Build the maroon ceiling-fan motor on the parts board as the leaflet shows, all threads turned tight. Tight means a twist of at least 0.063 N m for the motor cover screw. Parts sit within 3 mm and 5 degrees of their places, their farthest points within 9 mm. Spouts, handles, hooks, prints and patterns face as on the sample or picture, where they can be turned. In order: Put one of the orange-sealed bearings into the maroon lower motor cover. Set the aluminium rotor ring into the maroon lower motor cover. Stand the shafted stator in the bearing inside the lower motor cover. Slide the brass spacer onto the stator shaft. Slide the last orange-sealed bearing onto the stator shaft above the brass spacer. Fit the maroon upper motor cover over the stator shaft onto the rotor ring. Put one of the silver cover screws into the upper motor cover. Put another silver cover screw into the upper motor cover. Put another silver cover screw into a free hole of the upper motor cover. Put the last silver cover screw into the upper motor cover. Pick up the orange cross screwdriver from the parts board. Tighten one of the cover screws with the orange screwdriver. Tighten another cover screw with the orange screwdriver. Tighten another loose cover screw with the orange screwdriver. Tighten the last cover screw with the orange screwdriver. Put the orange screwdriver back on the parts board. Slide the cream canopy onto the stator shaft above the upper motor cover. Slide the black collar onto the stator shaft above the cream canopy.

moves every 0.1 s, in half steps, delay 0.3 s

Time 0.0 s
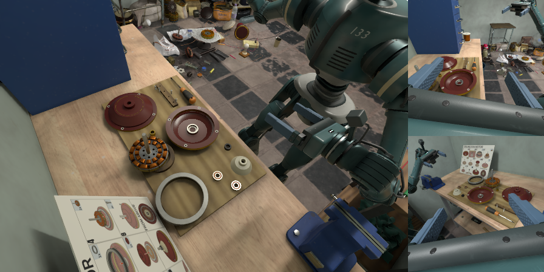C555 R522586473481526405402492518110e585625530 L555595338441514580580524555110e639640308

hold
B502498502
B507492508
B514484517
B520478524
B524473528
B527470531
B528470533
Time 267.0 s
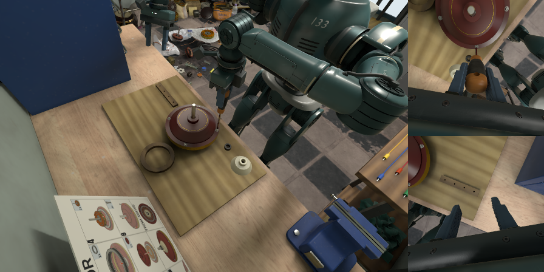C555 R463623435488594468406500534054e500583520 L522616364502600499547500588030e579565316

L502500502500394500500
L500500502500394500500e506478505
L500498500500394500500
L500498500500394500500
L500500500500400500500
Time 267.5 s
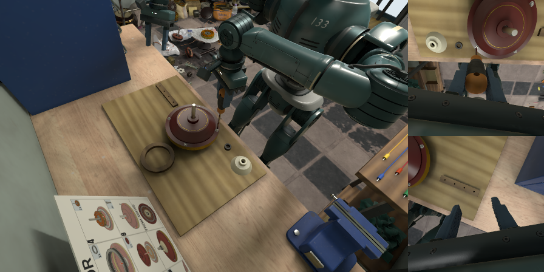C555 R463622435488594468406500534054e500583520 L522616364501600501449500586030e580561317

L500500500500438498500
hold
hold
L500500500500500500500
hold
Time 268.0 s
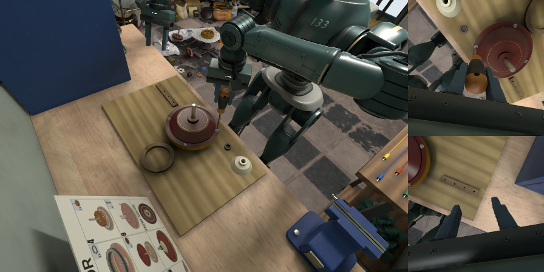C555 R463622435488594468406500534054e500583520 L522616364500600502401500516030e582556318

L500502502
L500506502
L500510502500508500500
L500508500500546500500
L500502500500586500500
L500502500500602500500
L500502498500606500500
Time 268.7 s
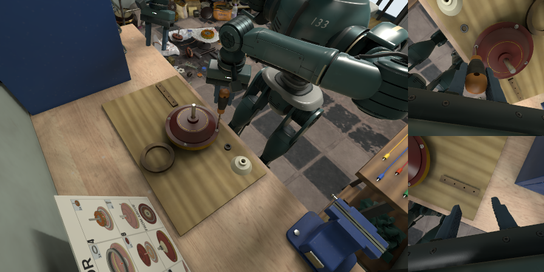C555 R463622435488594468406500534054e500583520 L522617365501600502402500518030e582557318

L500502498502606500500e496514498
L500502498502606500500
L500502498500608502500
L500502498500608502500
L500502498500606500500
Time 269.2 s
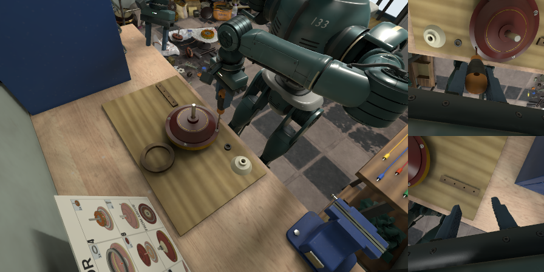C555 R463622435488594468406500534054e500583520 L522618365502600501455500589030e580561317

L498502498500606500500
L498502498500606500500
L500502498500608502500e500508498
L500502498500608502500
L498502498500606500500
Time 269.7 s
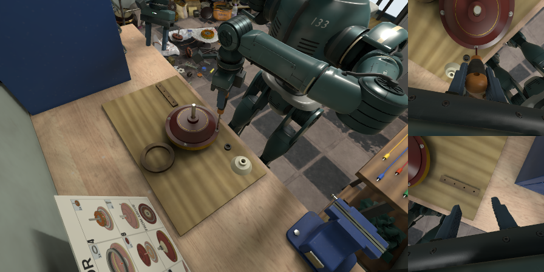C555 R463622435488594468406500534054e500583520 L522618365502600499553500585030e579566316

L498502498500606500500
L498502498500606502500
L498502498500606502500
L498502500500606502500
L498502500500606502500e500502500
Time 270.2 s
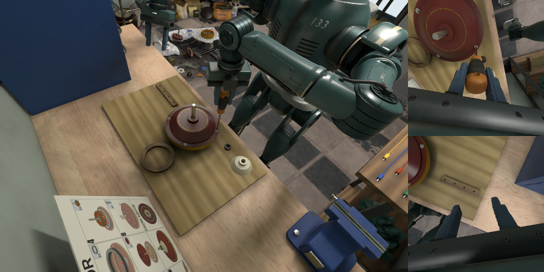C555 R463622435488594468406500535054e500583520 L522618365500600499600500498030e579569316

L498502500500608502500
L498502500500608502500
L498502500500606502500
L498502500500606502500
L498502500500598502500
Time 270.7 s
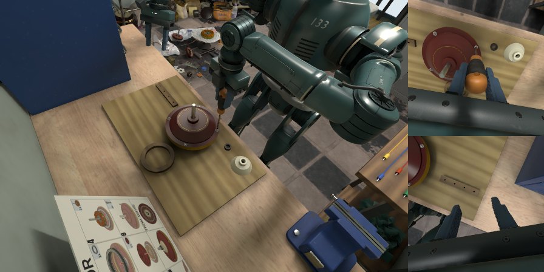C555 R463622435488594468406500534054e500583520 L522618365499600500550500414030e579572315

L498496500500558502500
L498490500500506502500
L498490500500452502500
L500496500500412500500
L500500498500396500500e502486500
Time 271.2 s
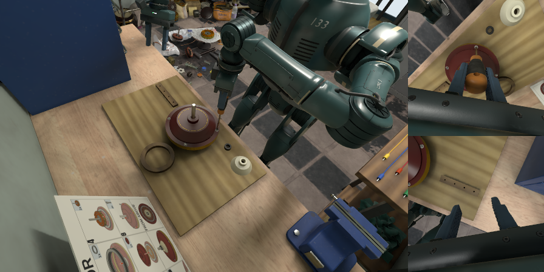C555 R463622435488594468406500534054e500583520 L522618365499600501467501406030e579575315

L500500500500396500500
L502500500500394500500
L500500500500394500500
L500500500500394500500e500484504
L500500500500394498500
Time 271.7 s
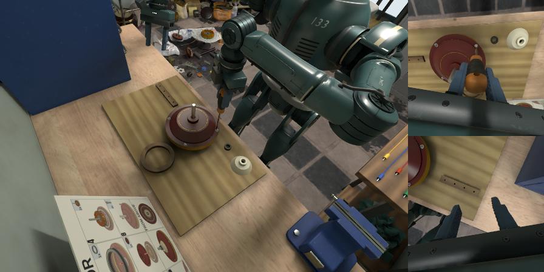C555 R463622435488594468406500534054e500583520 L522616364498600499541500409030e579572315

L502498500500394500500
L500498500500394500500
L500500500500394500500
L500500500500394500500e502482504
L500500500500394500500
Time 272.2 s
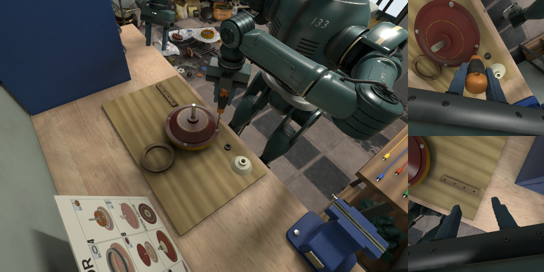C555 R463623435488594468406500534054e500583520 L522616364499600498599500487030e579568316

L502500500500394500500
L502498500498392500500
L502498500500394500500
L500500500500394500500
L500500500500394500500
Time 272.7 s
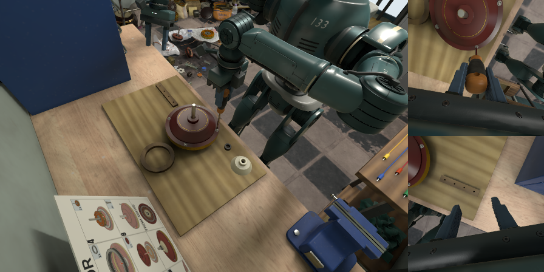C555 R463622435488594468406500534054e500583520 L522617365501600499563500578030e579565316

L500500502500394500500e504478504
L500500500500394498500
L500500500500394498500
L500500500498394500500
L500498500498394500500
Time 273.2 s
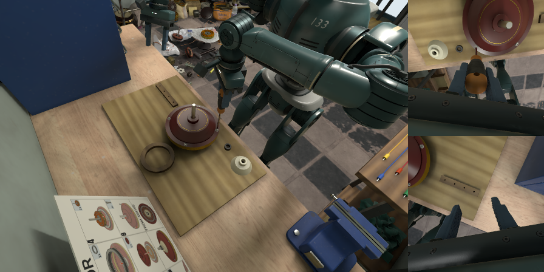C555 R463622435488594468406500534054e500583520 L522616365501600501466500594030e580561317

L500500502500400500500
L500500500500438500500
L500500500
hold
L498498500500500500500
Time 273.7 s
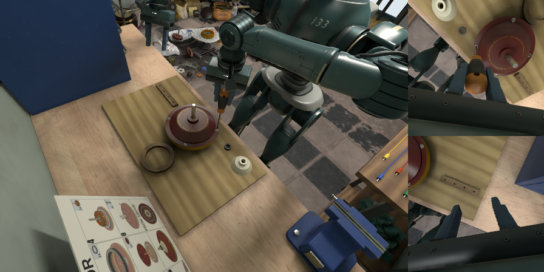C555 R463623435488594468406500534054e500583520 L522616365500600502403500523030e582556318

hold
L500500500
L502506500
L500510502500508500500
L500506500500546500500e498506500
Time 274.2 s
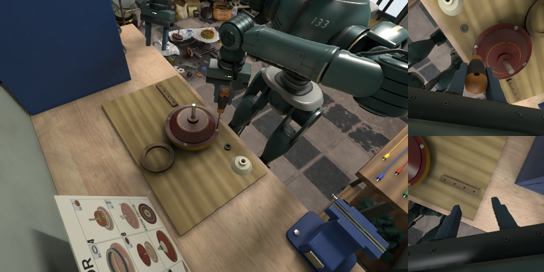C555 R463622435488594468406500534054e500583520 L522616365500600502401500513030e582556318

L500502500500586500500
L500500500502604500500
L500500498502606500500
L500500498502606502500
L500500500500608502500
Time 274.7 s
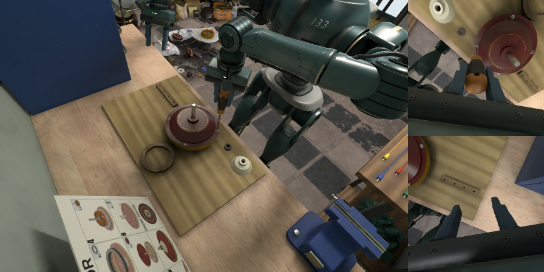C555 R463623435488594468406500534054e500583520 L522618365501600501411500546030e581557318

L500500500500608502500
L500500500500606500500e496508500
L498500498500606500500
L500500498500608500500
L500500498500608502500
